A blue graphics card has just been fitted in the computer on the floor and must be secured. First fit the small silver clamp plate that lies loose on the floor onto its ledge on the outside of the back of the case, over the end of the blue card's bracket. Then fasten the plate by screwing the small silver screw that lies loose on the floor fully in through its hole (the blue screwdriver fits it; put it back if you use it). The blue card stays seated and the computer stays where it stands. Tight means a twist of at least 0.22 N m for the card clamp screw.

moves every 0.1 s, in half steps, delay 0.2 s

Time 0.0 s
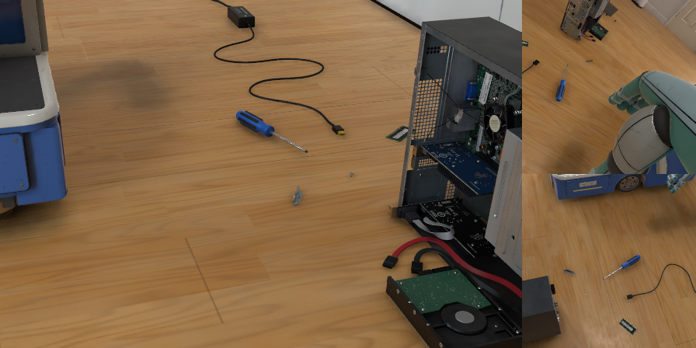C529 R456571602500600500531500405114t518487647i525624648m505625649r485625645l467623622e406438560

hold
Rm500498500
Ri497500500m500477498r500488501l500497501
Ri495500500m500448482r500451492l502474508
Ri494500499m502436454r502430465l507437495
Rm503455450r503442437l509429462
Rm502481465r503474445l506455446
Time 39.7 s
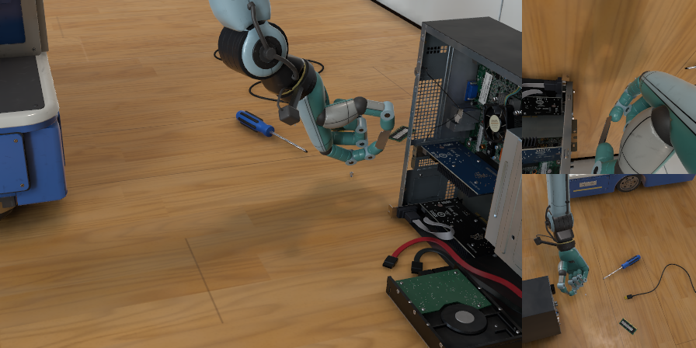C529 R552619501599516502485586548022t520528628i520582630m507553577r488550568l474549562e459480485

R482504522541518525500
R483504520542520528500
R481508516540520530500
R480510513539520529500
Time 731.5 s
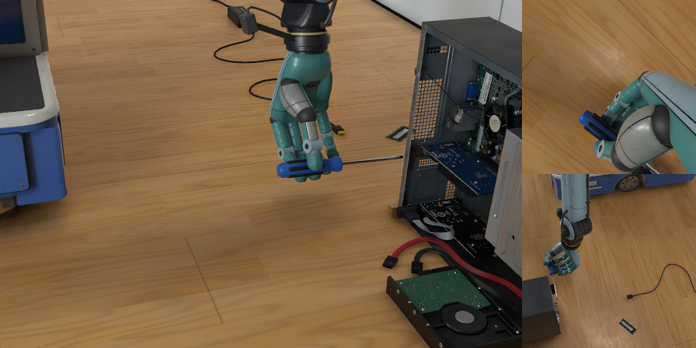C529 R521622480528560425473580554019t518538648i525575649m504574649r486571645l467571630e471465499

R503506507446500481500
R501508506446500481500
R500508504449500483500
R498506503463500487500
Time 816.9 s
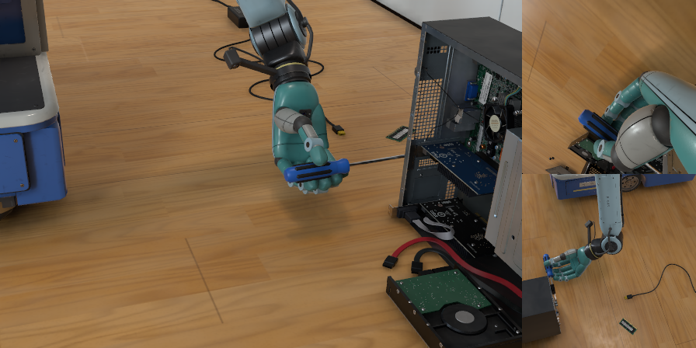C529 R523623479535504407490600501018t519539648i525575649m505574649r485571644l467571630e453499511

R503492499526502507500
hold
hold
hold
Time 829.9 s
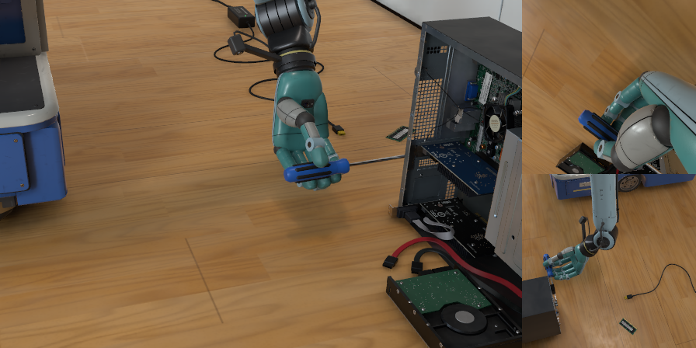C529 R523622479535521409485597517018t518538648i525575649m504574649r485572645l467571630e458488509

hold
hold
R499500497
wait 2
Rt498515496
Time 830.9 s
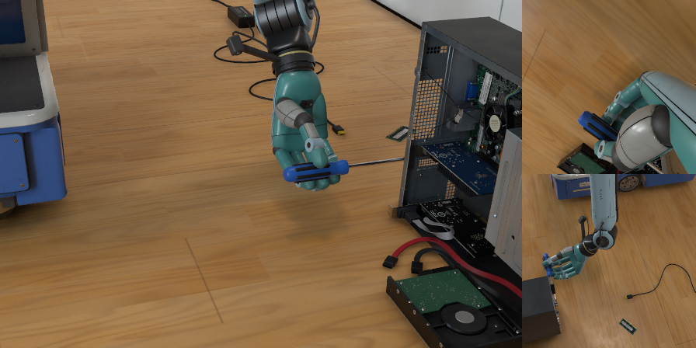C529 R523622478535521409485597517018t517538648i525574649m504574649r485572645l467571630e458488509

R508498502t500514496
R506498501498500499500t500513496m501495498
R503500502490500496500t499512497i500493498
R503502502481500493500t499511497r500499500
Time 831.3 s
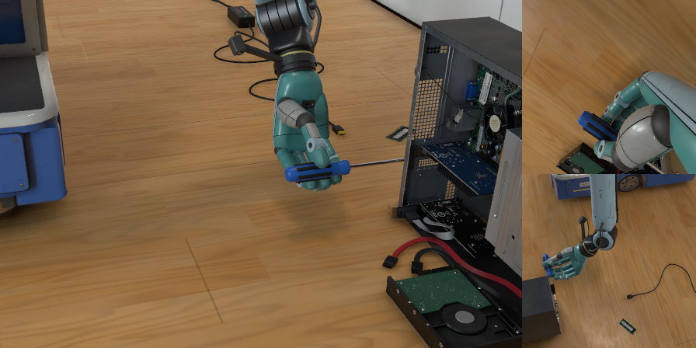C529 R524622478534521408485598517018t518538648i526574649m504574649r485572645l467571630e458489509

R503504502471500489500
R503504502469500490500i499494498
R502502504475500491500
Rt499511497m500496499
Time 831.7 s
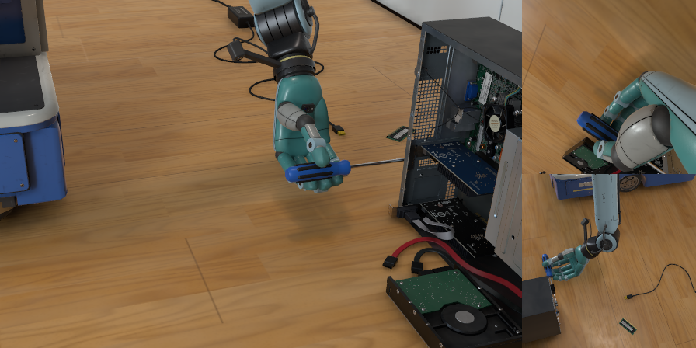C529 R524622478535509407489599505019t518537648i526574649m505574649r485572645l467571630e454497510

hold
Rr500498499
hold
hold
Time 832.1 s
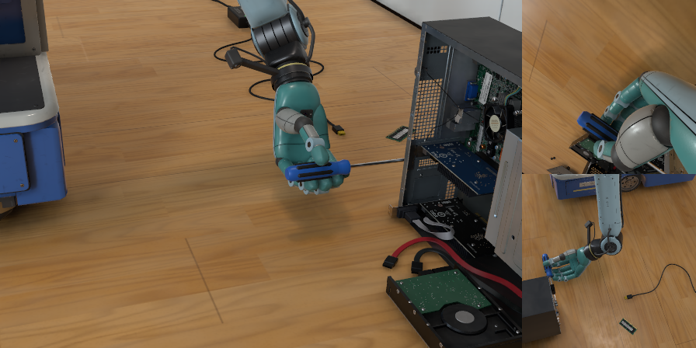C529 R524622478535502406491600499019t518538648i525575649m505574649r485572645l467571630e452503511

R499498502
R496498500
hold
R496500500
hold
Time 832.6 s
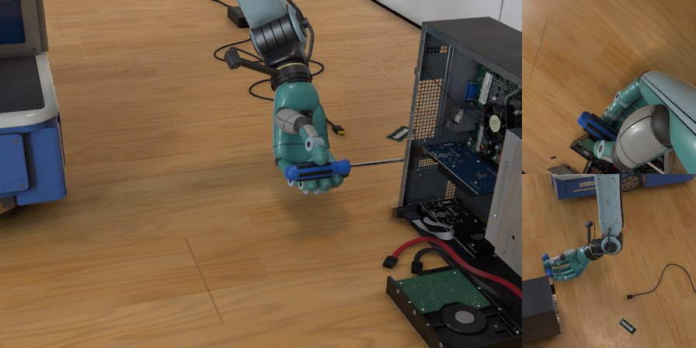C529 R523622478535502406491600499019t518538648i525575649m504574650r485572645l467571630e452502511

hold
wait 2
R501498503
hold
hold
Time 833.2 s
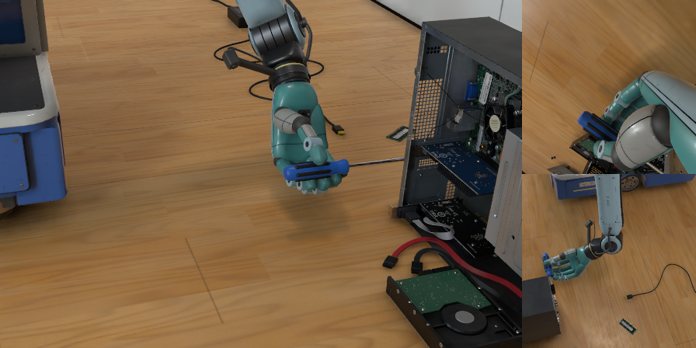C529 R523622478535502406491600499019t518538648i525575649m504574650r485572645l467571630e452502511

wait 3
R503498502
R505498503
hold
hold
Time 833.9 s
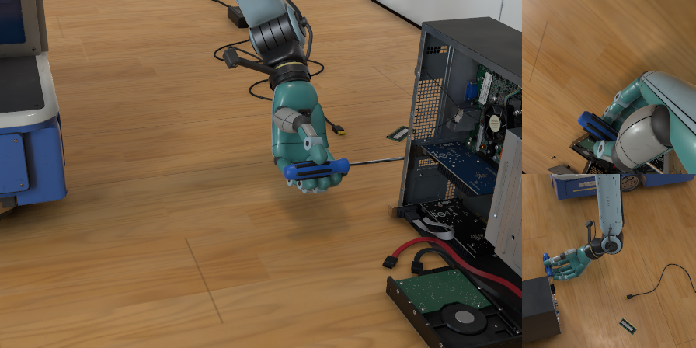C529 R523622478535502406491600499019t518538648i525575649m504574650r485572645l467571630e452502511

R504498500510500504500
R504496500520500505500
R506494499528500508500
R503492499531500507500
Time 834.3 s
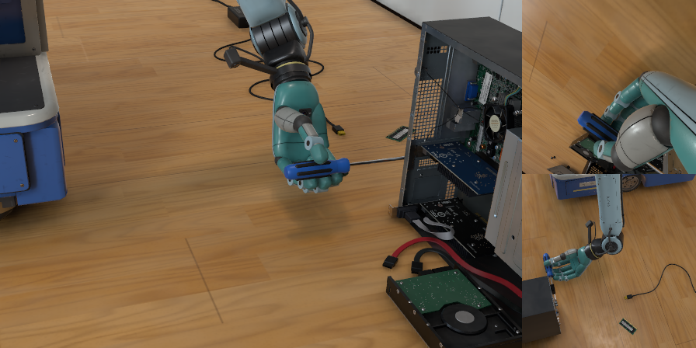C529 R523622479535504406491600500019t518538648i525575649m504574650r485572644l467571630e453500511

R503492499525500506500
hold
hold
hold
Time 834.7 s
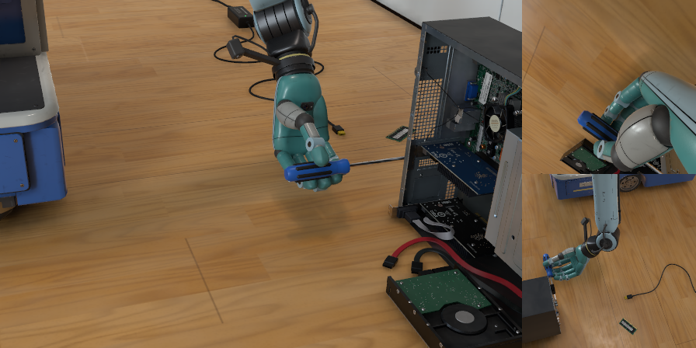C529 R523622479535518408487598514019t518538648i525575649m504574650r485572644l467571630e457489510

hold
Rt500511497r500499500
hold
R501498498
R497498498
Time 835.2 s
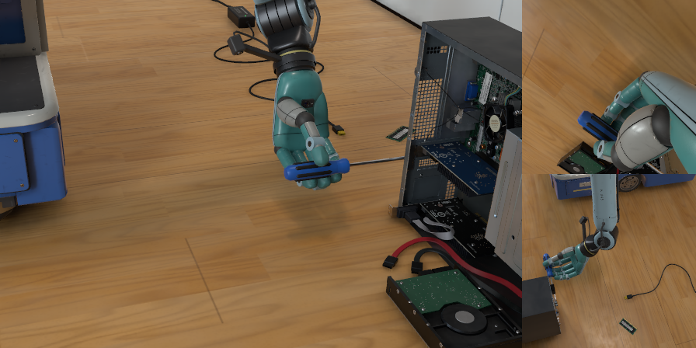C529 R523622479534520408486598516019t518538648i525575649m504574650r485572645l467571630e458489509

hold
hold
hold
hold
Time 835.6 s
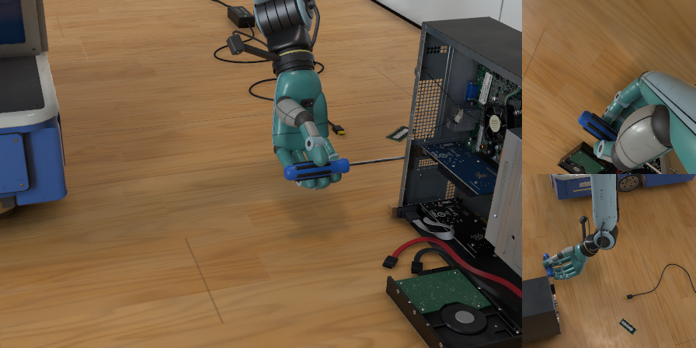C529 R523622478535520408486598516019t518538648i525575649m504574650r485572645l467571630e458488509

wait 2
R503500502
R506498501
R508498502
hold
R503500502490500496500
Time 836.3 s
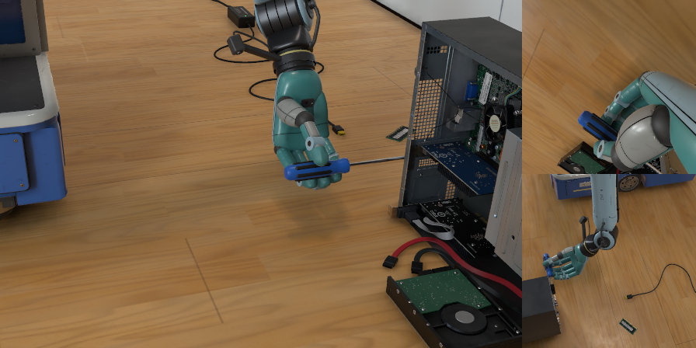C529 R523622479534520408486598516019t518538648i525575649m504574650r485572645l467571630e458488509

R502502504480500495500
R502504504472500492500
R502504504469498490500
R502502504476498493500
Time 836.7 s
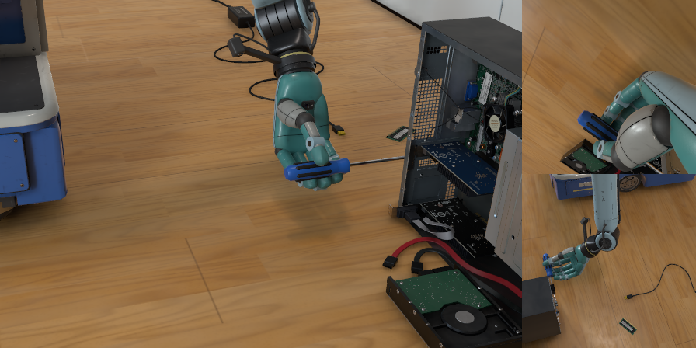C529 R524622478534513407488599509019t519538648i525575649m504574650r485572645l467571630e456494510

hold
hold
hold
hold
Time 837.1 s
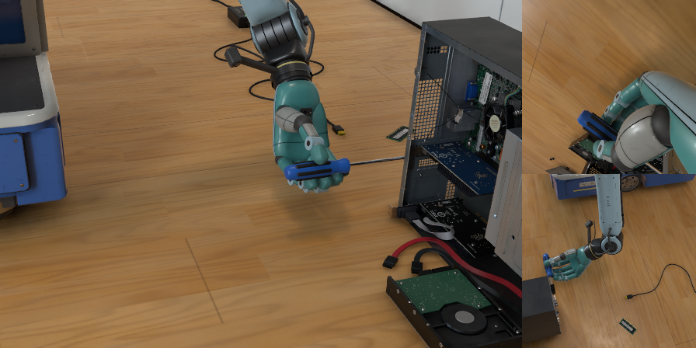C529 R524622479535502406491600499019t519538648i525575649m504574650r485572645l467571630e452502511

R497500501t499512496m500495498
R496500500
hold
R496500500t499514496i500492498r501498499
Rt500516496i500491498m501494498
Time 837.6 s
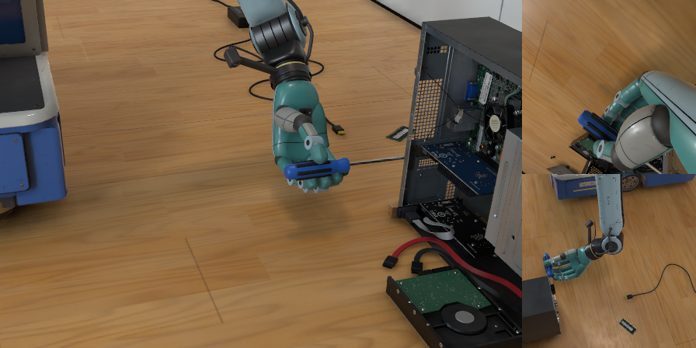C529 R523622479535502406491600499019t518538648i525575649m504574650r485572645l467571630e452501512

Rt500516495i499491497
Ri499491497
Rt500514496r500499500
Ri500492498
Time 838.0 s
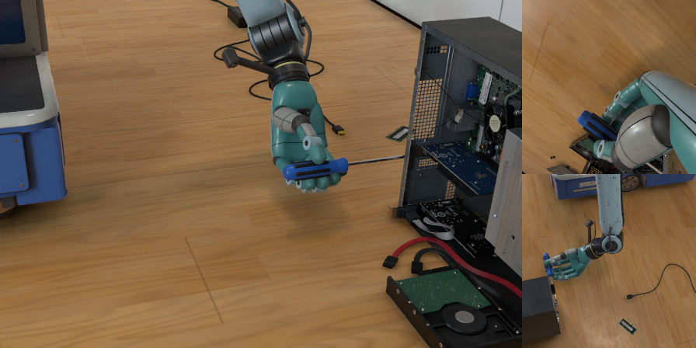C529 R523622479535502406491600499018t518538648i525575649m505574650r486572644l467571630e452501512

hold
R501498498r500498499
hold
Rt500513497i499493498
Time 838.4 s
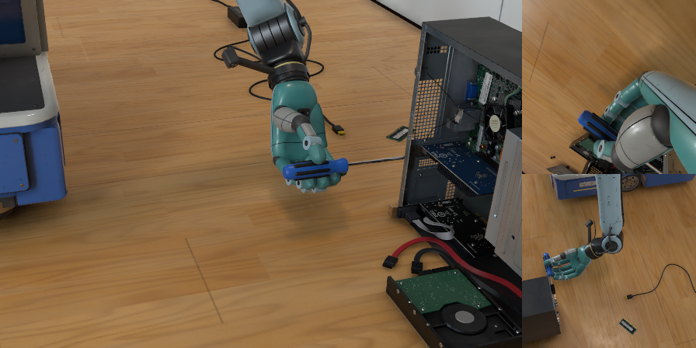C529 R523622479535502406491600499018t518538648i526575649m505574650r485572645l467571630e452501512

Rm500495498r500499500
Rt500512497
hold
Rt499510497i500494498
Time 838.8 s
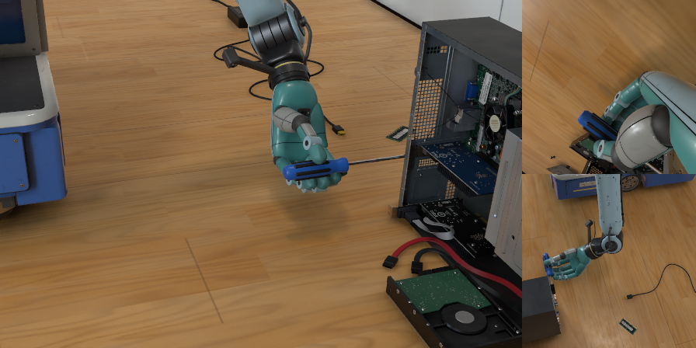C529 R523622478535502406491600499019t518538648i525575649m505574650r485572645l467571630e452501512

Rt499509497m500496498
R502500501i500495498
R501500503t500510497i500495499
Rt500514496i500493498m500495498
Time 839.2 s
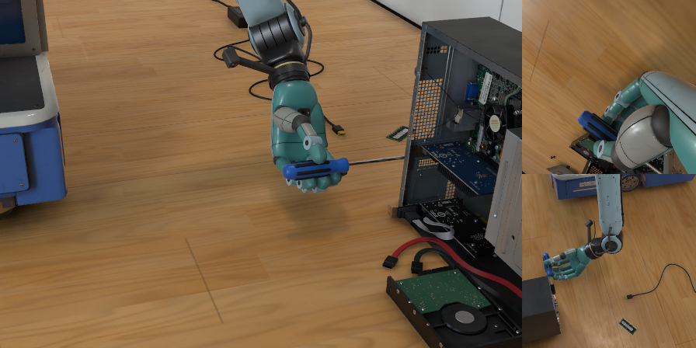C529 R523622478535502406491600499019t518537648i525575649m504574649r485572645l467571630e452501512

Rt501517495i499491498m500494498r500498499
R500500500t501517495
Rl500499500
Rt500516495i500490497r500499500
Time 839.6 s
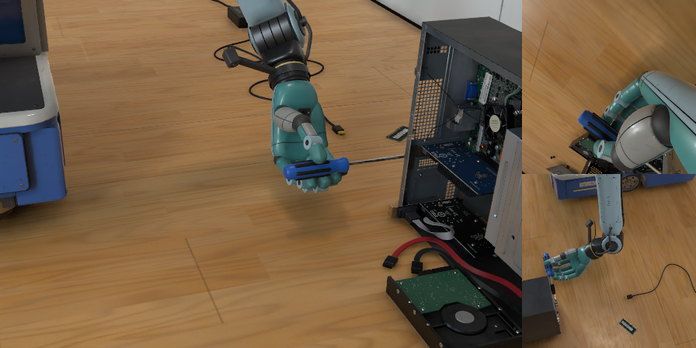C529 R523622479535502406491600499018t518538648i525575649m504574649r485571644l467571630e452501512

R500500500t500515496
Rt500514496i500491497
R500502500t500513496i500492498
R501502498m501495498
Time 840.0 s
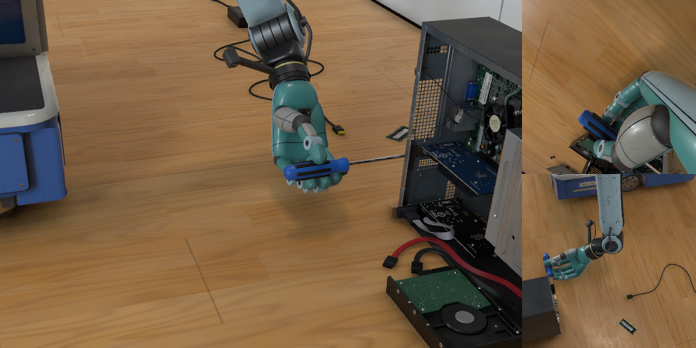C529 R523622479535502406491600499018t518538648i525575649m504574649r485571645l467570630e452501512

R503502499t499513496i500493498
R504502500t499512497
hold
R504500500503500499500
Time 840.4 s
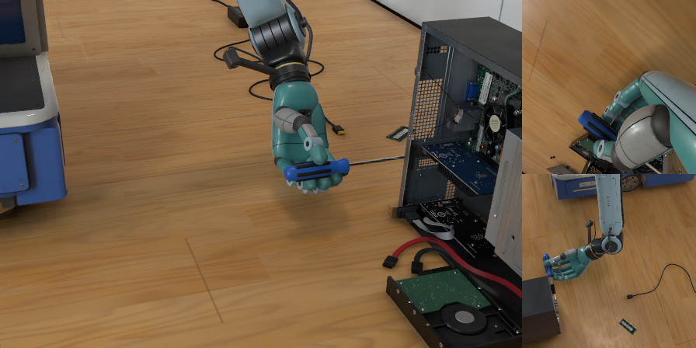C529 R523622479535502406491600499018t518538648i526575649m504574649r485571645l467570630e452502511

R504496500511500502500
R504494500520500505500e522446490
R503492499530500509500e530426486
R503492499531500510500t499511497i499494498e532422482
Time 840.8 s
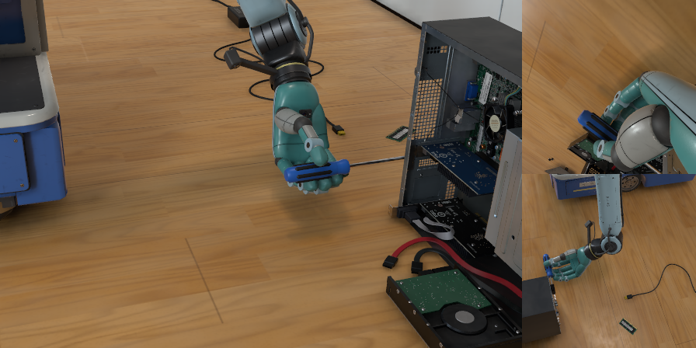C529 R524623479535504406491600501019t519538648i526575649m505574649r485571645l467570630e452502511

R501494498525502509500m500496498
R500496500
hold
Rt499513496i500493498m500495498
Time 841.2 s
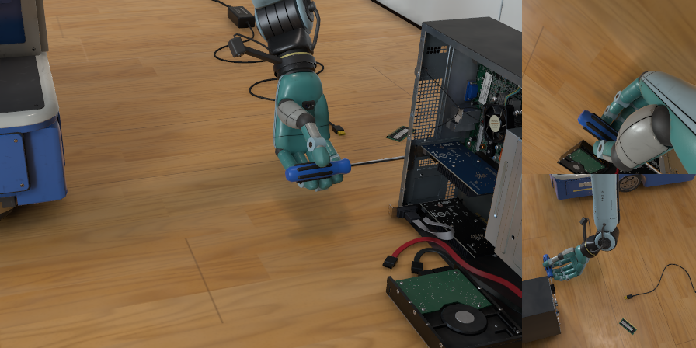C529 R524622479535520408486598516019t518538648i525575649m504574649r485571645l467570630e457490509

Ri500492498
Rt499514496
hold
R500498500506500501500
R503498499511500502500
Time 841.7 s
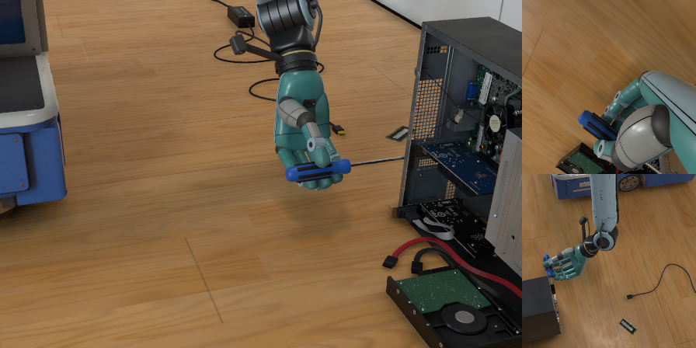C529 R524622479534521408486597517018t518538648i526575649m504574649r485571645l467570630e458489509

R504496500517500503500
R504496500517500503500
R504496500514500504500
hold
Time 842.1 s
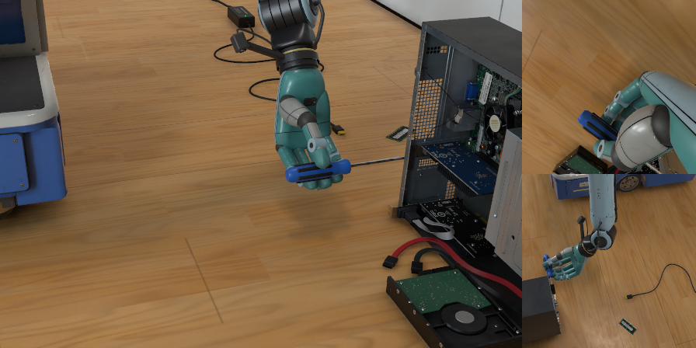C529 R524623479534528410484596524018t518538648i526575649m504574649r485571645l467570630e459485507

hold
hold
hold
R504498500514500504500
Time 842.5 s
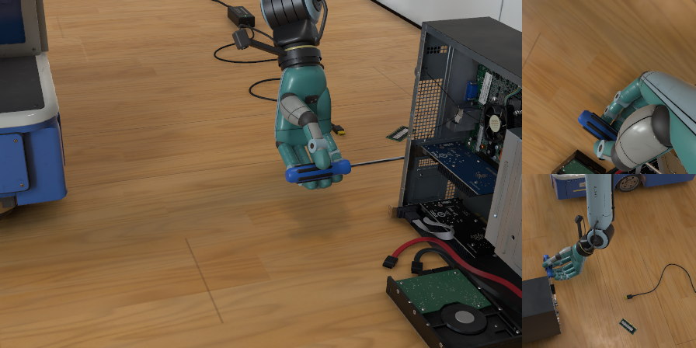C529 R524623479533531411483595527018t518538648i526575649m504574649r485571645l467570630e460483507

R503496499528500508500
R504492498541500514500
R504492498545500514500t499512496
R504492498549500516500
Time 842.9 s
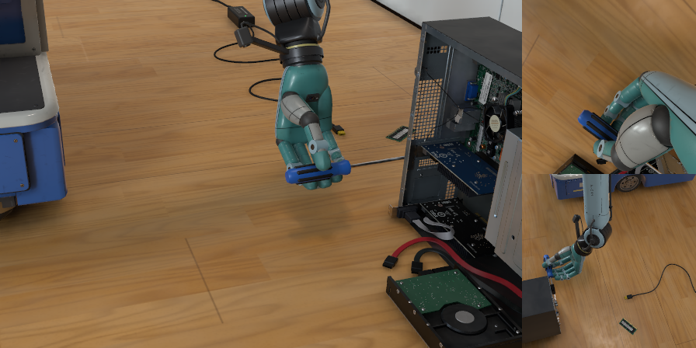C529 R524623479532541415480591537018t518538648i526575649m504574649r485571645l467570630e463477504

R504492498550500514500
R505490496550500514500t499514496r500498499
R504492493550500514500t499516495i499491497
R504492493548500513500i499490497m501494498
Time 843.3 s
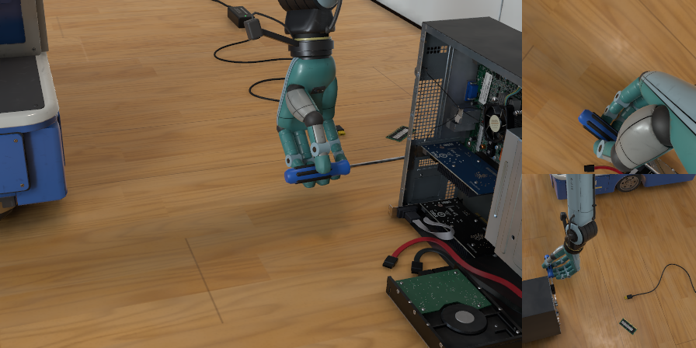C529 R524623479528564428472577558018t519538648i526575649m504574649r485571645l467570630e471467496

R505492491548502513500
R505494491550502514500t499517495
R505494491550502514500
R506496494550500514500
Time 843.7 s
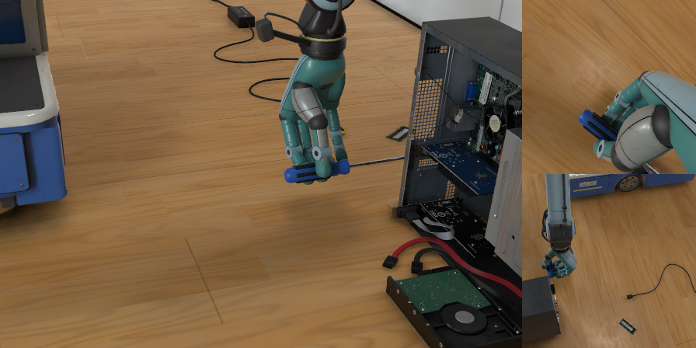C529 R524623479522581446468558574018t518538648i525575649m505573649r485571644l467570630e476461485

R505498496550500514500
R505498496552500515500
R506498494552500515500t499516495
R506498494551500513500
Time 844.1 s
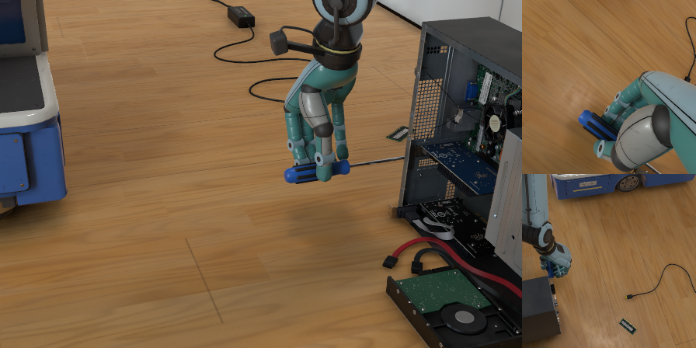C529 R524623479515594468464535586018t518538648i525575649m505573649r485571644l467570630e476464474

R506498494551500513500
R506498494551500513500
R506498494550500514500
R507498493550500514500t499515496i499491498m500495498r501499500
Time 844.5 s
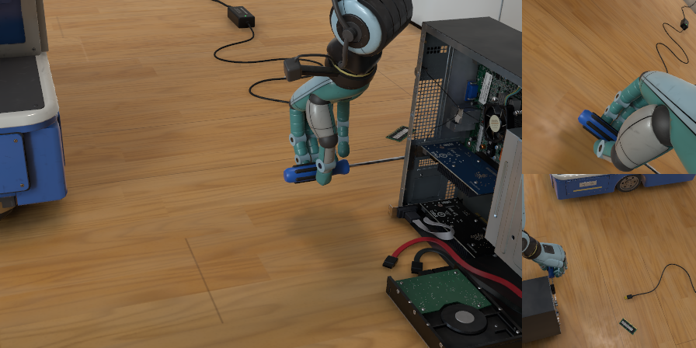C529 R524623479507600494462509592018t519538648i525575649m505573649r485571644l467570630e474474464

R506498494547500512500
R504498493534500509500r500499500
Rt498514496i500491497
R503498499511500502500t498512496i500492497
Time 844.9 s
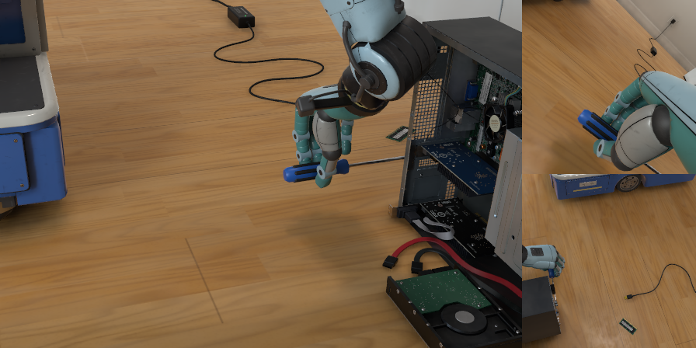C529 R524623479500598518462484591018t519538648i525575650m504574649r486571645l467570630e468491457

Rt498511497i500493498m500496499
hold
Rt498513496m500496498
Rt498512496
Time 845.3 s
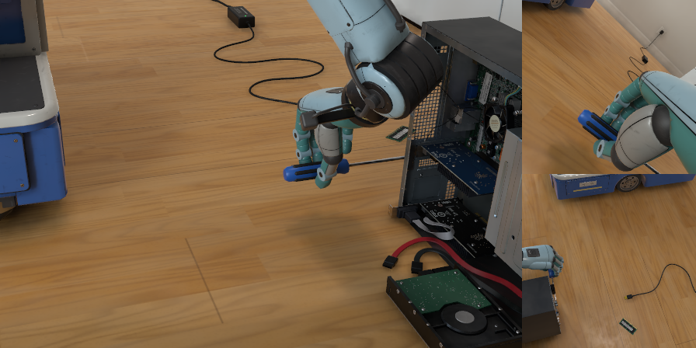C529 R524623479499598522463479590019t519538648i525575649m504574650r485571645l467570630e466495456

R500500500497500498500
R496500500492500498500e507476504
R494498499492500498500t498514496i499491497m501495498e510466504
R491498499492500498500t498516495
R489498498494500499500
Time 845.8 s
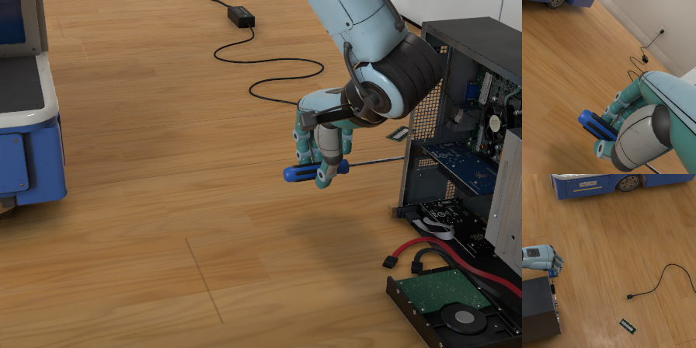C529 R524623479500598520463481591019t518538648i525575650m504574649r485571645l467570630e467493456

R491500499492500498500t499517495i500491497m500494498r500498499
R496498502482500496500t500518495
R497498505469500490500i500491497
R498498508456500487500
